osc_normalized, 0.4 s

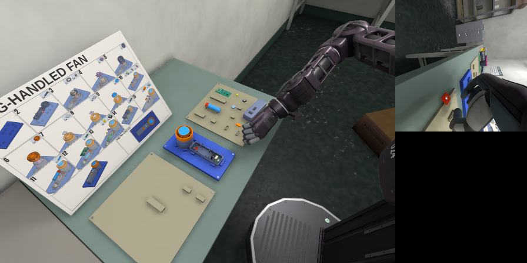R 422 -91 19, 66 1 -75, 0 100 1, 11, tips 14 22 91, 14 56 92, 5 37 62, -8 34 55, -17 33 49. Base. Camera 383 332 561, 27 -55 -79, -91 -42 -2

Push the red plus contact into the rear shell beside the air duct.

[-0.044, -0.011, 0.004, 0.052, 0.414, -0.117, 0.66, 0.000, -0.003, -0.007, 0.000, 0.000, 0.000, 0.000, 0.000, 0.000, 0.000, 0.000, 0.000, 0.000, 0.000, 0.000, 0.000, 0.000, 0.000]
